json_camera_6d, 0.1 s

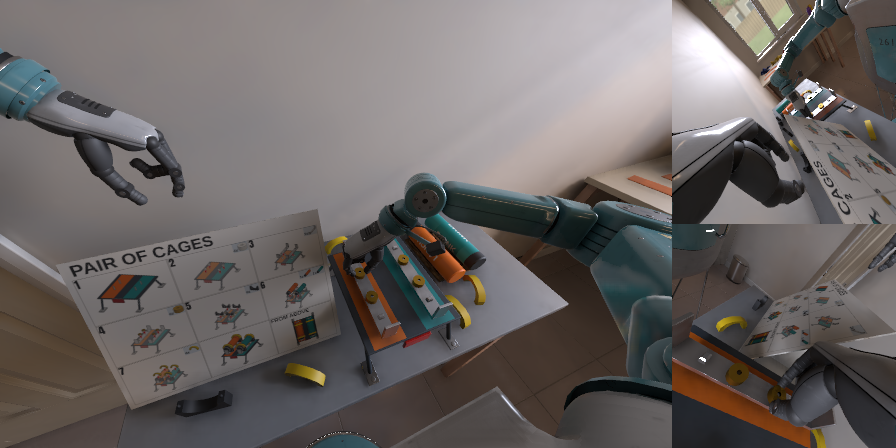R 55 109 513, 0 73 68, -99 8 -8, 7, tips 12 31 124, 16 63 125, 7 44 66. L -267 -47 336, 0 73 69, -92 26 -28, 19, tips 16 -22 124, 16 -70 125, 7 -43 74. Base. Head -21 43. Camera 1330, 0 -73 -69
{"right": {"position": [0.055, 0.109, 0.513], "rotation": [0.113, 0.676, -0.728, -0.994, 0.079, -0.081], "gripper": 0.007, "thumb": [0.012, 0.031, 0.124], "index": [0.016, 0.063, 0.125], "middle": [0.007, 0.044, 0.066]}, "left": {"position": [-0.267, -0.047, 0.336], "rotation": [0.384, 0.632, -0.673, -0.923, 0.264, -0.279], "gripper": 0.019, "thumb": [0.016, -0.022, 0.124], "index": [0.016, -0.070, 0.125], "middle": [0.007, -0.043, 0.074]}, "base": [0.000, 0.000, 0.000], "head": [-0.362, 0.757]}

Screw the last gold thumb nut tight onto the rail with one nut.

{"right": {"position": [0.055, 0.107, 0.514], "rotation": [-0.017, 0.686, -0.727, -1.000, -0.009, 0.014], "gripper": 0.000, "thumb": [0.020, 0.065, 0.109], "index": [0.021, 0.033, 0.111], "middle": [0.007, 0.044, 0.064]}, "left": {"position": [-0.267, -0.047, 0.336], "rotation": [0.384, 0.632, -0.673, -0.923, 0.264, -0.279], "gripper": 0.019, "thumb": [0.016, -0.022, 0.124], "index": [0.016, -0.071, 0.125], "middle": [0.007, -0.043, 0.074]}, "base": [0.000, 0.000, 0.000], "head": [-0.362, 0.757]}
